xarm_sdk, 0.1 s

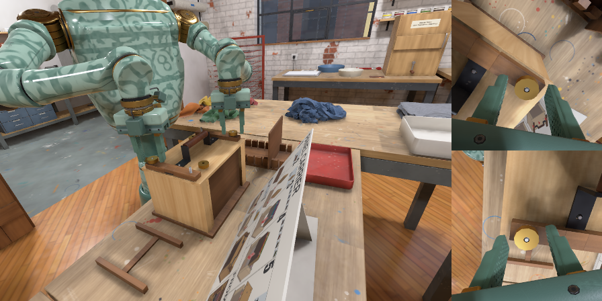R 455 -130 206, -1 0 -100, 68 74 -1, 45. L 467 127 207, 0 0 -100, 67 74 0, 45. Base. Camera 962 -253 457, -73 51 -46, 60 80 -7
right.set_servo_cartesian([454.9, -129.8, 206.1, -179.5, -0.3, 137.3])
right.set_gripper_position(348)
left.set_servo_cartesian([467.1, 126.5, 207.0, 179.9, -0.2, 137.9])
left.set_gripper_position(346)
base.move(0.0, 0.0, 0.0)

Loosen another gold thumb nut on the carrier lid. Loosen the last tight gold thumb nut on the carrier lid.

right.set_servo_cartesian([455.3, -129.9, 202.6, -179.9, 0.0, 139.3])
right.set_gripper_position(124)
left.set_servo_cartesian([466.6, 126.4, 203.5, 179.9, -0.2, 139.9])
left.set_gripper_position(122)
base.move(-0.1, 0.0, 0.0)
